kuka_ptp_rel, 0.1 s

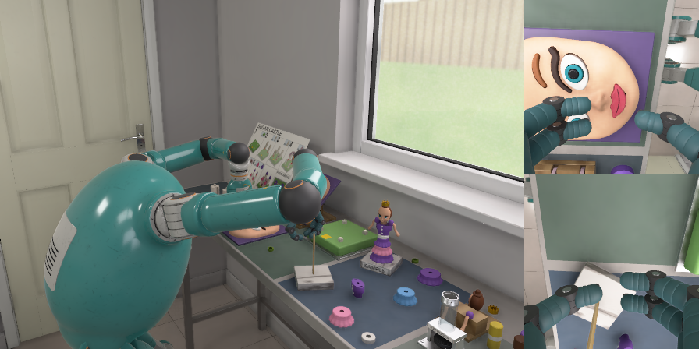R joints 120 90 -78 121 108 -90 52, 427 -266 96, 0 -1 -100, 99 10 0, 16, tips 0 -17 130, 12 16 131, -12 16 131. L joints 110 48 -62 122 -82 99 -82, 376 45 59, -1 0 -100, -100 2 1, 39, tips 0 30 130, 12 -26 131, -12 -26 131. Torso joints 387. Base. Camera -289 -1266 675, 48 83 -30, 86 -50 -1

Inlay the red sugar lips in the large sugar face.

R: PTP_REL {A1 0.00, A2 0.03, A3 0.00, A4 0.05, A5 0.00, A6 0.01, A7 0.02}
R: GRIP(16.1)
L: PTP_REL {A1 3.38, A2 0.30, A3 -1.18, A4 -3.50, A5 2.21, A6 -0.23, A7 -2.48}
L: GRIP(44.4)
